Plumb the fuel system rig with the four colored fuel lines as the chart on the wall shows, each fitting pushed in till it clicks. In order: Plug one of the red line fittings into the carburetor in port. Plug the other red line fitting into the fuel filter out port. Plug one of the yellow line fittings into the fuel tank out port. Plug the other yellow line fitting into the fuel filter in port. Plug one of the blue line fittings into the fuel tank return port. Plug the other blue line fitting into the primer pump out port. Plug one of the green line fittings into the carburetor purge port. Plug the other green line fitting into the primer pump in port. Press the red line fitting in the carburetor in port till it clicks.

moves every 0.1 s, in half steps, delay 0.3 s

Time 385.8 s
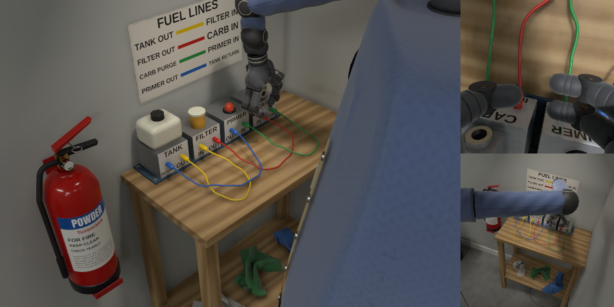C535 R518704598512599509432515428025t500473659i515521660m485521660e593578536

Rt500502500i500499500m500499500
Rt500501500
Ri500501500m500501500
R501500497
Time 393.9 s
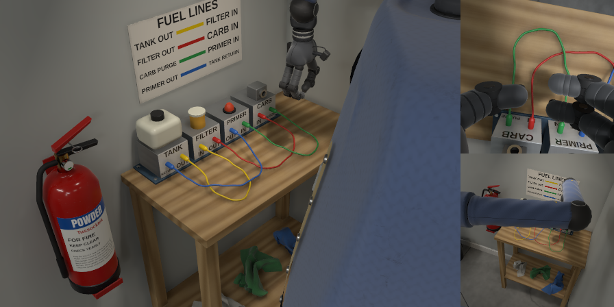C535 R544683585500600501433501425019t500479659i515520660m485520660e627568522

Rt500491500i500509500m500508500
Rt500484502i500517504m500517503
Rt500483509i500517511m500517510
Rt500485513
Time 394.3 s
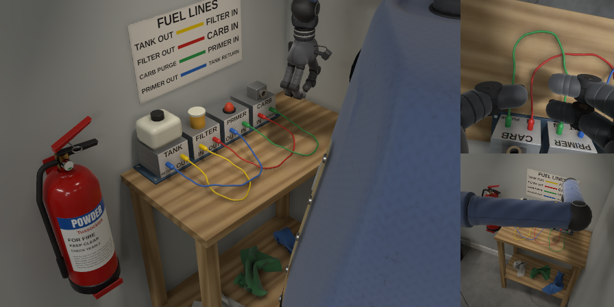C535 R544683585500600500434500425019t500479659i515520660m485520660e628568522

Rt500491510i500507507m500507507
Ri500506505m500506505
Rt500498501
Rt500497501i500503502
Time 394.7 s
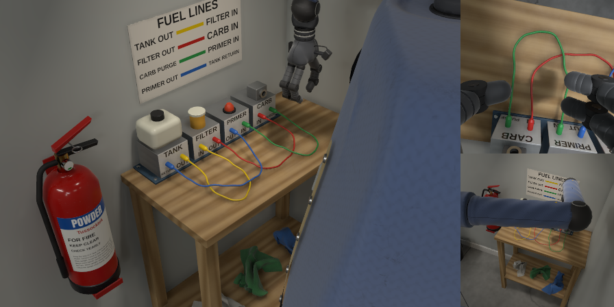C535 R545683585500600500434500425057t500459669i515538670m485538670e628568522

Rt500499500
Rt500501499
hold
Rt500499500
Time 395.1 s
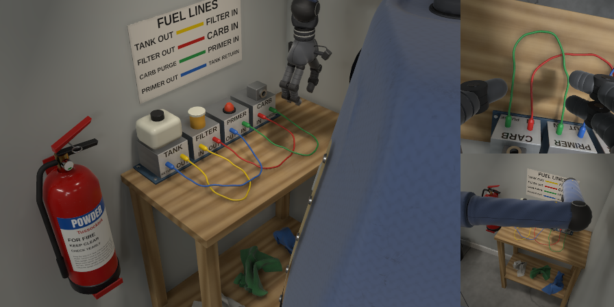C535 R544683585500600500434500425066t500455672i515544674m485544673e628568522

Rt500499501
hold
hold
hold
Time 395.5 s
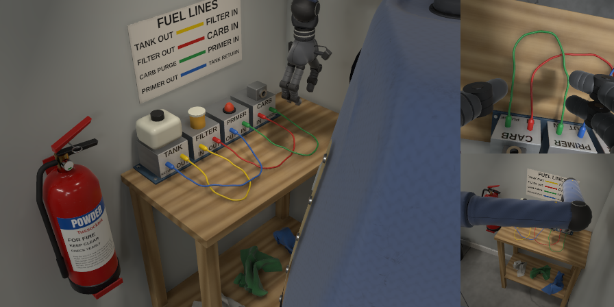C535 R544683585500600500434500425066t500456672i515544674m485544674e628568522

hold
hold
hold
hold
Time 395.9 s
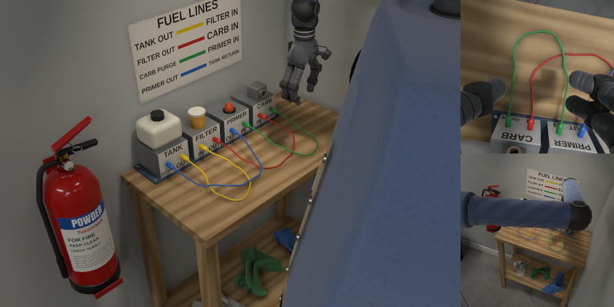C535 R544683585500600500434500425066t500455672i515544674m485544674e628568522

hold
